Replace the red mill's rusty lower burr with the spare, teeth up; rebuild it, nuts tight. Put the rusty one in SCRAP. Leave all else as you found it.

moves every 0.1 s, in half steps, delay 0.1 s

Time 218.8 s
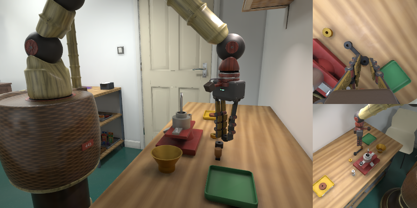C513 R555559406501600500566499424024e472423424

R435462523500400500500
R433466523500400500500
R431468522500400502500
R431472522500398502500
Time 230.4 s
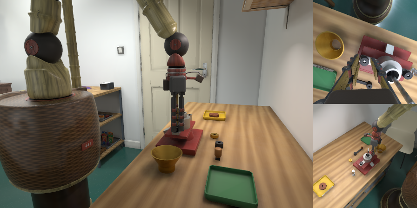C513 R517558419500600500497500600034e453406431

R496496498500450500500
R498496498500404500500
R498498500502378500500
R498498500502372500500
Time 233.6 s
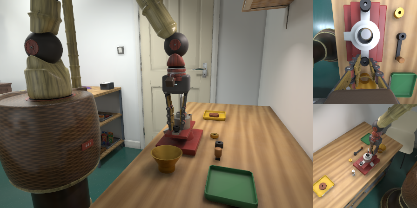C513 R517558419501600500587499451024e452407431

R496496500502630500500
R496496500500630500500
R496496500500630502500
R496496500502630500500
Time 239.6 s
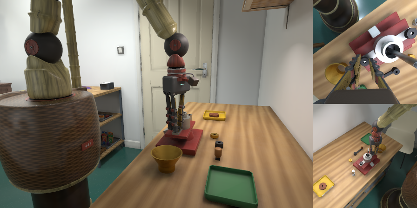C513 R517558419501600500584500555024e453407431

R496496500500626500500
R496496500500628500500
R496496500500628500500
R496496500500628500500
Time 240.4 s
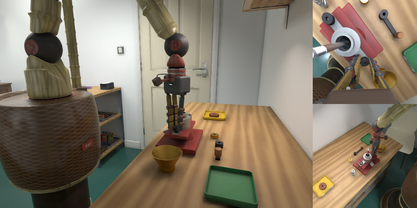C513 R517558419500600500536500407024e453407431

R496496500500628500500
R496496500500628500500
R496496500500628500500
R496496500500628500500
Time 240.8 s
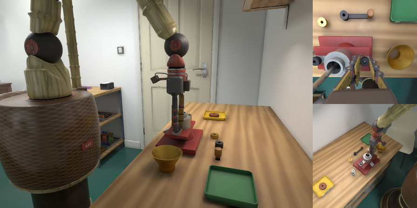C513 R517558419500600500450500413024e453407431

R498496500500628500500
R498496500500628500500
R498496500500628500500
R498496500500628500500
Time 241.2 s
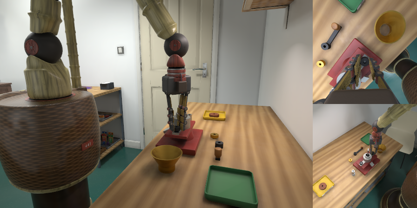C513 R517558419501600500401501484024e453407431

R498496500500628500500
R498496500500628500500
R498496500500628500500
R498496500500630500500
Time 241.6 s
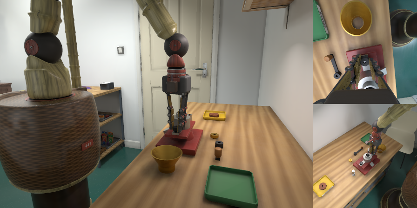C513 R517558419500600500425500566025e453407431

R496496498500632500500
R496496498500624500500
R498496500500580500500
R496496500500536500500
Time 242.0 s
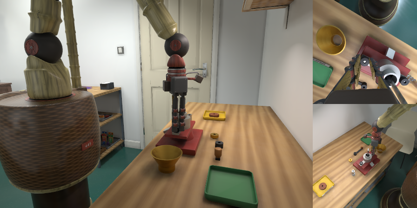C513 R517558419500600500492500600025e453407431

hold
hold
R496496500500502500510
hold
hold
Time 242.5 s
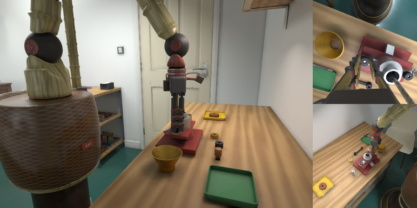C513 R517558419500600500496500600024e453407431

hold
hold
hold
R498494498
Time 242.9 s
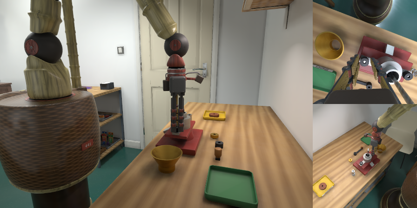C513 R517558419500600500496500600034e453407431

R498478498
R498454498
R498418498
R496390500
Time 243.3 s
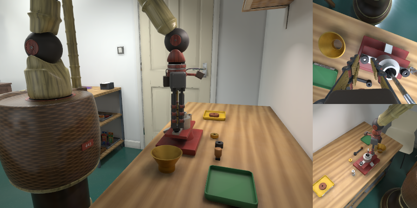C513 R517550419500600500496500600034e448402432

R498376500
R498382498
R498406498
R498432496500496500540
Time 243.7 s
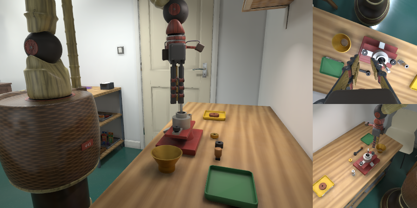C513 R517528419501600500496500600035e436393434

R494466488500474500540
R489494476500448500540
R483520464502420502540
R483534456500402500540
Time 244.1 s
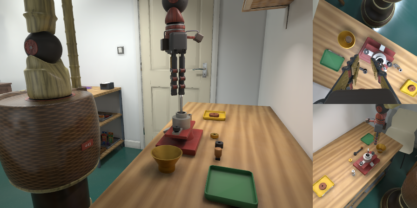C513 R516525415501600500465500594040e434392433

R481542452500392500540
R479544454500390500540
R481544456500390500540
R483544458498390498540
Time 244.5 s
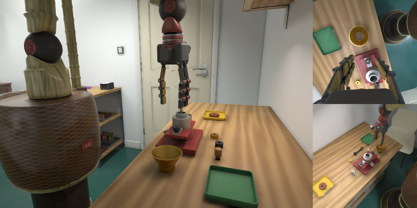C513 R512535405500600501410500544074e438395428

R483546458498390498540
R481548458500390500534
R483546458500390500500
R483546458500390500500
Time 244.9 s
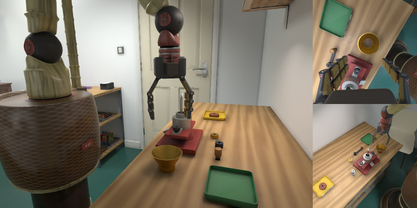C513 R510545397500600501405500469110e442400423

R481548462498392498500
R485548464498394498500
R487542472498410498500
R490534480500430500500
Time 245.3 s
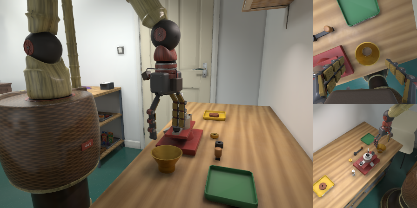C513 R507555390500600500450501414117e446405417

R494518490500460500500
hold
hold
hold
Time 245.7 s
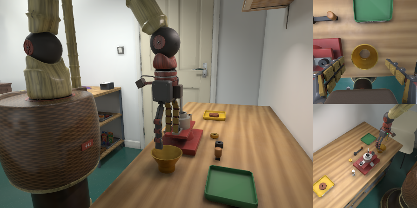C513 R507558388500600500466500406117e447406416

hold
R498512500
R498526500
R496542500
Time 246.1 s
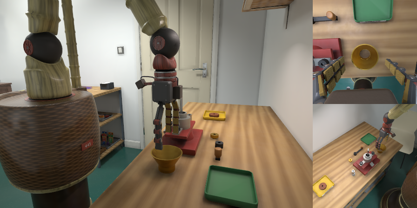C513 R506562389500600500465500406117e449408415

R498546498
R498542500
R498530500498500498473
R498514500
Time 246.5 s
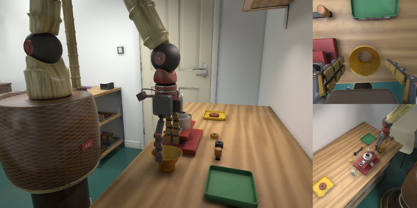C513 R507569388500600500465500406117e453413413

R496506500
hold
hold
hold
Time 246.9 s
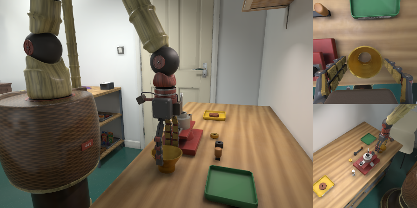C513 R507570388501600499465500406100e453414413

hold
hold
hold
hold
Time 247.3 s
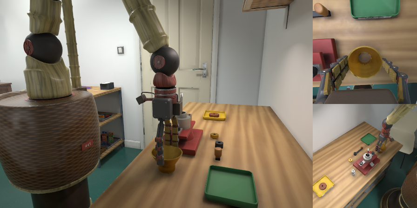C513 R507570388501600500465500406097e453414413

R498480500502500500490
R498458502
R500426504
R500402508
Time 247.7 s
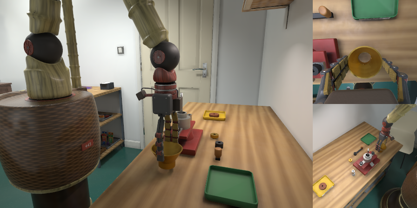C513 R507563389501600500465501406097e450409415

R506380516
R507374526
R515374538
R517380550
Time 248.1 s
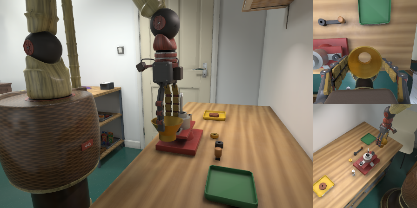C513 R508539394501600500465500406097e438397423

R523390565
R528398577
R534414591
R536428601500500500500
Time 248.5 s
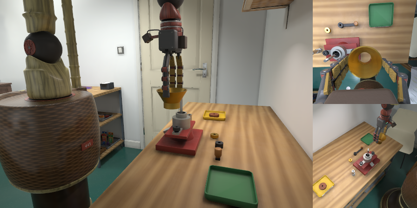C513 R515518412501600500465500406097e430390432

R538448609
R538464607
R532484593
R524502573
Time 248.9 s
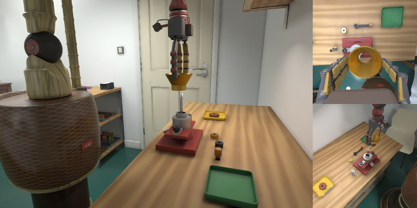C513 R521512430500600499465499406097e431389439

R515516544
R508528522
R500550508
R496570502
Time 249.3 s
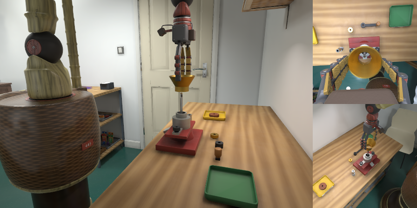C513 R524519436500600500465500406097e436391441

R496576500
R498566500
R498548500
R498532500
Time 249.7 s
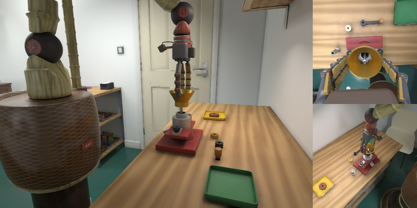C513 R524534437500600500465500406097e443396441

R496514500
hold
R498494498
hold
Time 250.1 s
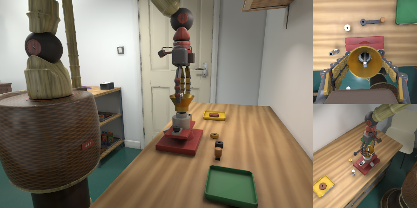C513 R524535437501600500465500406097e444397441

hold
hold
R496502500
R496508500
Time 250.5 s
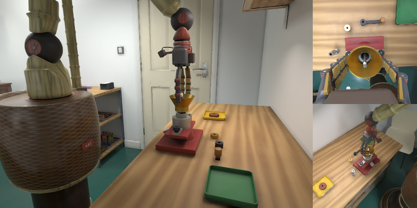C513 R524536437501600500465500406097e444397441

R496512498
R498510498
R496512498
R496516500
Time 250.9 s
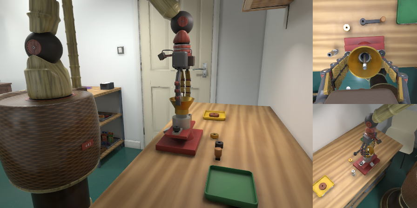C513 R524539436501600500465500406097e446399440

R496516500
R498514500500500500516
R498506498
R496502498
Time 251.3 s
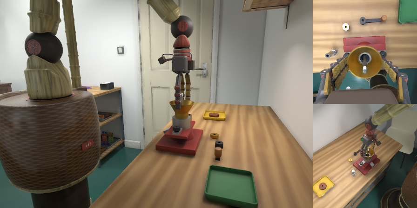C513 R524542436500600500465500406097e448400440

hold
hold
R498496500
hold
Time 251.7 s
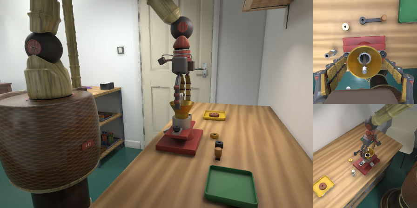C513 R524542436500600500465500406113e448400440

hold
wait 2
R496482498
R496464498
R498434500
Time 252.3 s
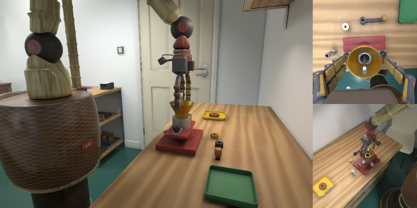C513 R524541436500600500465500406113e446399440

R496416500
R498414500
R498430502500500500460
R506450518500500500460
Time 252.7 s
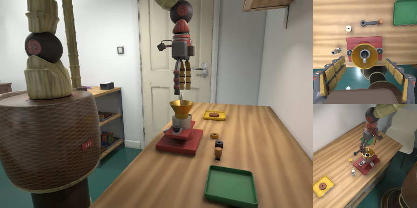C513 R523526437501600500465500406113e438393441

R515464538500500502460
R526482575
R536496603502500500460
R539518617502500500460
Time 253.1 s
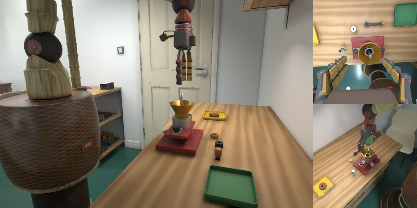C513 R528520447500600499465500406096e441393446

R539542613500500498460
R534572599500500498460
R526594581502500498466
R517606554
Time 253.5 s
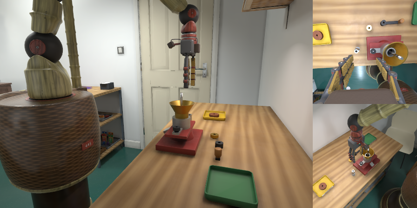C513 R536531469500600499465499406060e452402455

R509604530
R502584512
R498558502
R498528498
